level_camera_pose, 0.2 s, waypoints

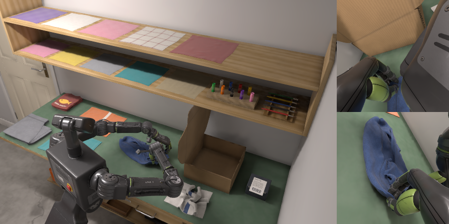R -95 1327 1316, 4 100 -5, -18 6 98, 2, tips 15 41 122, 21 58 125, 4 57 125, -13 52 121, -28 54 110. L -19 1324 1403, 6 100 -6, -100 6 0, 0, tips 16 -42 123, 21 -56 125, 4 -56 125, -13 -51 122, -28 -53 110. Base. Camera 1384, 0 58 82, 100 0 0
R476832579504600495482506598002t500500500i500500500m500500500r500500500l500500500 L495831601506600494400506500000t500500500i500500500m500500500r500500500l500500500 B500500500

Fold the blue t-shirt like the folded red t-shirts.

R475829579505600494483507598000t501511496i499491497m501496498 L495829601507599493400507500000t502488496i499508497m499503498
